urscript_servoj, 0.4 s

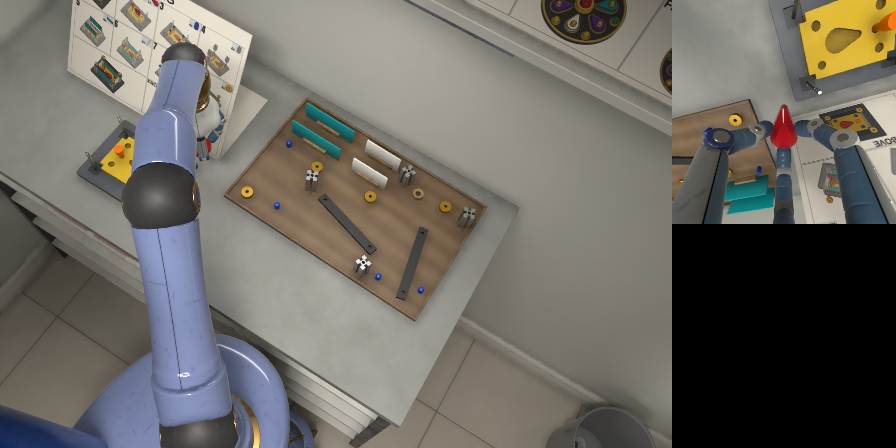R joints -42 44 -8 74 6 62 -10, 507 346 968, 1 1 -100, 73 69 1, 27, tips 0 -22 146, 19 11 147, -19 11 146. Torso joints 563. Base. Camera 46 -154 2079, 38 15 -91, 52 -85 7
servoj([-0.7367, 0.7728, -0.1316, 1.2918, 0.1058, 1.0758, -0.1659])
rq_move(206)
set_thumb([0.000, -0.022, 0.146])
set_index([0.019, 0.011, 0.147])
set_middle([-0.019, 0.011, 0.146])
set_torso([0.563])
set_base([0.000, 0.000, 0.0000])

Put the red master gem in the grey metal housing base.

servoj([-0.9303, 0.7851, -0.2705, 1.2707, 0.2136, 1.1040, 0.5722])
rq_move(232)
set_thumb([0.000, -0.015, 0.143])
set_index([0.007, 0.004, 0.141])
set_middle([-0.007, 0.005, 0.141])
set_base([0.000, 0.000, 0.0001])
